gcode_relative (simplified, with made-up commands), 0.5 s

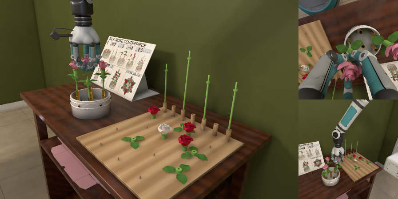R 507 288 213, 0 0 -100, 93 37 0, 9, tips 0 -9 144, 10 -3 144, 11 7 145, -9 12 146, -8 -6 144. Base. Camera 135 -471 418, 63 69 -37, 75 -66 3

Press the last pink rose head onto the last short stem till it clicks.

G91 G1 X0.4 Y0.1 Z-0.6 A0.0 B0.0 C0.0 S9.4
M100 (thumb) 0.0 -8.5 8.2
M100 (index) 9.7 -3.7 13.2
M100 (middle) 5.4 13.3 18.0
M100 (ring) -5.7 6.6 11.3
M100 (little) -11.4 -0.8 15.1
